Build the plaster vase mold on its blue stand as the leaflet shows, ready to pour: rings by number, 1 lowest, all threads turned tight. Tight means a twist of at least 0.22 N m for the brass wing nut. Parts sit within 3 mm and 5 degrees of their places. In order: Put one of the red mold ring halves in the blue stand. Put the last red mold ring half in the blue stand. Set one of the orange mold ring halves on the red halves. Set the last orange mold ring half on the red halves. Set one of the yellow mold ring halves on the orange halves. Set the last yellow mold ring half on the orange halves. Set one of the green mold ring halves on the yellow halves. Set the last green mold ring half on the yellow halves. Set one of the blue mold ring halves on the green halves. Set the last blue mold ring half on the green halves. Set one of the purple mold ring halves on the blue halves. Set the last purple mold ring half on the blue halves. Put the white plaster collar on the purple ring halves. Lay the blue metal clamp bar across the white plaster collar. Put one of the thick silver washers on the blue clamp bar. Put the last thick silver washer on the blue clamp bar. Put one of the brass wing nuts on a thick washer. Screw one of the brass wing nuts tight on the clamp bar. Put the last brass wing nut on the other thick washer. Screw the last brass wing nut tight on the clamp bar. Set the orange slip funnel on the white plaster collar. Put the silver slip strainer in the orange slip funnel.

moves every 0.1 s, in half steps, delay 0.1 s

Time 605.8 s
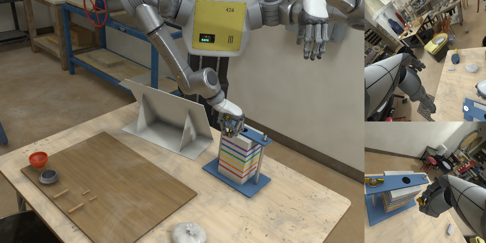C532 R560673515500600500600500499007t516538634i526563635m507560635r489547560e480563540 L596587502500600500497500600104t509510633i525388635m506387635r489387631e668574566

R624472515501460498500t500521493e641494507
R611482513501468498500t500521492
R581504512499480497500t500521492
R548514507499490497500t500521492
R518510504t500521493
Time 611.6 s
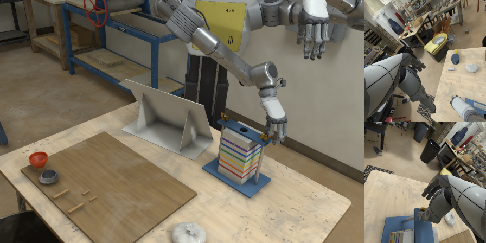C532 R596677515499600500533500406045t513519634i525580635m506580635r489543571e508584538 L597587502500600500497500600104t509510633i525388635m506387635r489387631e667574566

R498496466498490499500t501503500
R486498469498490499500t501505500e484498497
R476498475498490499500t501506500
R465498485498490499500
R460498501500490500500
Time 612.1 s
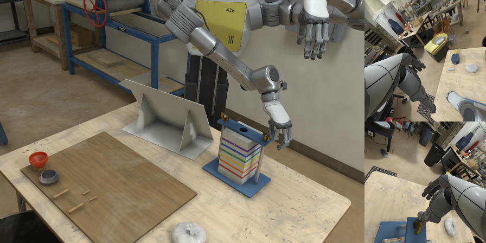C532 R594677508500600500541500409042t514522634i525580635m506580635r489543571e503583537 L597587502500600500497500600104t509510633i525388635m506387635r489387631e667574566

R463500518500490500500
R471500528500490500500t499497500
R485500537501490498500t499495500
R498500541501490498500t499493500e496496500
R512500539500490500500t499493500e513500502
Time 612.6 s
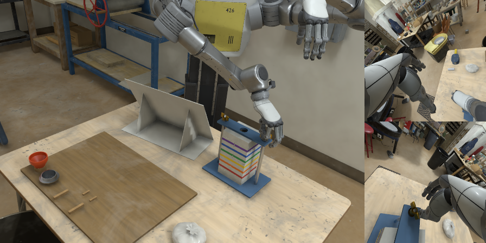C532 R588677513500600500549500413039t514525634i525580635m506580635r489543571e497583537 L596587502500600500497500600104t509510633i525388635m506387635r489387631e667574566

R527498533500490500500t499494500e525502503
R535498519500490500500
R537498506500490500500t500498501
R531498490500492500500t500501501
R526498479500492500500t500503500
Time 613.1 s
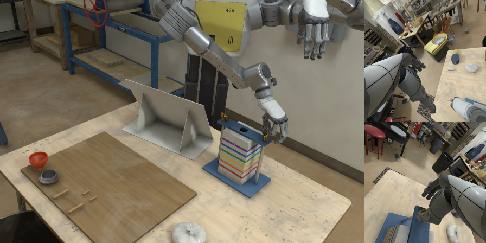C532 R596677517500600500557500418049t513515634i525580635m506580635r489543571e503583538 L597587502500600500497500600104t509510633i525388635m506387635r489387631e667574566

R512498470500490500500t501506500
R500498467499490497500t501507500
R486498469499490497500t501509500
R471498473498490499500t501508499
R464498487500490500500
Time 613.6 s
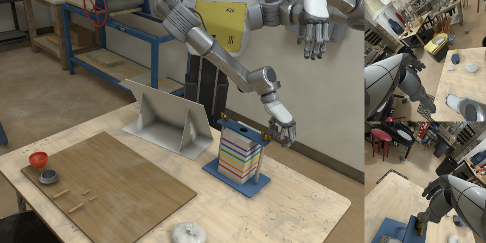C532 R598677510500600500564500423043t514521635i525580635m506580635r489543571e502583537 L597587502500600500497500600104t509510633i525388635m506387635r489387631e667574566

R460500501500492500500e469492496
R464500516500490500500t500498500
R471500528500490500500t499495501
R485500537500490500500t499494501
R496500540500490500500t499492501
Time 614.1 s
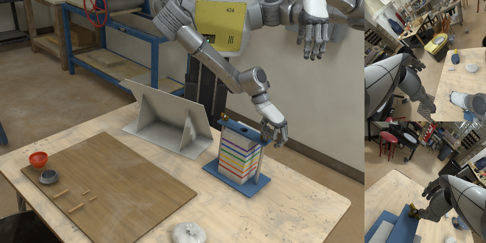C532 R590677512500600500570500429038t515527633i525580635m506580635r489543571e494582536 L597587502500600500497500600104t509510633i525388635m506387635r489387631e667574566

R512500539500490500500t499493500
R524498534500490500500t499495500
R534498523500490500500
R536498508501490498500e533496505
R532498493501490498500t500502500e535496506
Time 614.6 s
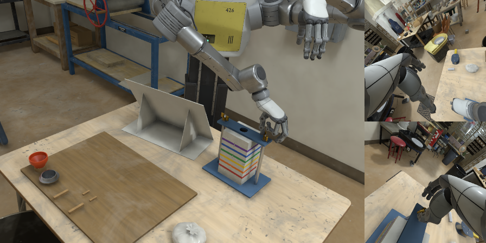C532 R595678519500600500577500436048t513516634i525580635m506580635r489543571e499582537 L597587502500600500497500600104t509510633i525388635m506387635r489387631e668574566

R526496479500492500500t501504500
R514498471500492500500t501506500
R502498468498490499500t501507500
R484498468498490499500t501508500
R472498476500490500500t501506500
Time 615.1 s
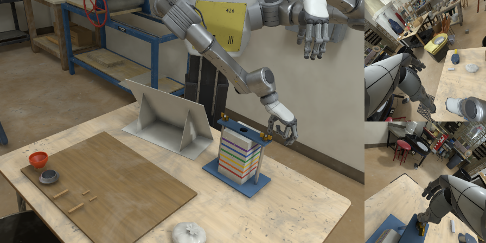C532 R600678513500600500582500443045t513519634i525580635m506580635r489543571e503580538 L597587502500600500497500600104t509510633i525388635m506387635r489387631e667574566

R462498486500492500500
R460500501498490499500
R462500515498490499500t500497500
R468500529500490500500t499495500
R480500537500490500500t499493500
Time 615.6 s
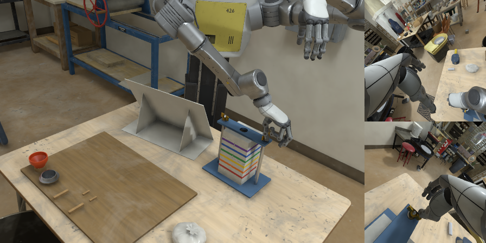C532 R592677512500600499587500450036t515528634i525580635m506580635r489543571e495579537 L597587502500600500497500600104t509510633i525388635m506387635r489387631e667574566

R495502542503490499500t499492500
R510502540503490499500t499493500
R524500534500490500500
R532498522500490500500
R536498508500492500500e548490507
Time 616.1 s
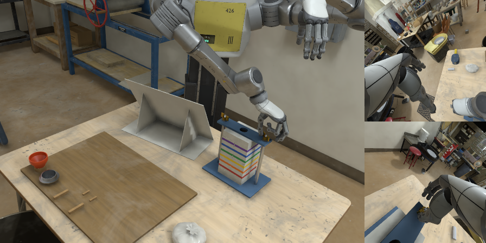C532 R594678520500600500591500458048t513516634i525580635m506580635r489543571e497580537 L596587502500600500497500600104t509510633i525388635m506387635r489387631e668574566

R532498493500492500500t501503500
R525498481500490500500t501506500
R511496472500490500500t501507500
R498498466498492499500t501508500
R485498466498492499500t501506500
